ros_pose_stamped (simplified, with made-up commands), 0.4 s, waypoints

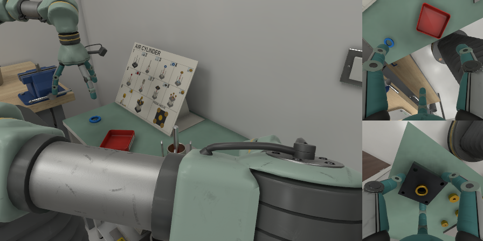R 441 -402 27, -1 0 -100, 4 100 0, 83, tips 0 -47 147, 44 26 147, -43 25 147. L 411 252 223, 0 0 -100, 0 -100 0, 142, tips 0 82 147, 71 -41 147, -71 -41 147. Base. Camera 81 -571 566, 60 63 -50, 71 -70 -3
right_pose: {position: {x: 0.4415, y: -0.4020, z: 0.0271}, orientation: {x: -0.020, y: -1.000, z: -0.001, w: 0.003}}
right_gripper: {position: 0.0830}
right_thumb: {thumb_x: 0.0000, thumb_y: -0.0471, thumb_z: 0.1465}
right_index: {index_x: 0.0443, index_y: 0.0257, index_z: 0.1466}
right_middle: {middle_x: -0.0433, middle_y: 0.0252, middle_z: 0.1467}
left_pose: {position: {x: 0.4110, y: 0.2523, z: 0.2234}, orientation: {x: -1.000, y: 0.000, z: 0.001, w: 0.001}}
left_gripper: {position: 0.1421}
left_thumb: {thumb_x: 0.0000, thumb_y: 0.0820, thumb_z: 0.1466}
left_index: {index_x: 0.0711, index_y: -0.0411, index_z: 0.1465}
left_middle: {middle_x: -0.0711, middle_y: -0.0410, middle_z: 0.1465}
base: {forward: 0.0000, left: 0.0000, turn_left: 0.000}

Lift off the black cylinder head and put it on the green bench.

right_pose: {position: {x: 0.4413, y: -0.4019, z: 0.0155}, orientation: {x: -0.021, y: -1.000, z: 0.000, w: 0.002}}
right_gripper: {position: 0.0682}
right_thumb: {thumb_x: 0.0000, thumb_y: -0.0392, thumb_z: 0.1455}
right_index: {index_x: 0.0133, index_y: 0.0187, index_z: 0.1406}
right_middle: {middle_x: -0.0123, middle_y: 0.0182, middle_z: 0.1397}
left_pose: {position: {x: 0.4108, y: 0.2527, z: 0.2232}, orientation: {x: -1.000, y: 0.000, z: 0.001, w: 0.001}}
base: {forward: 0.0000, left: -0.0001, turn_left: 0.000}
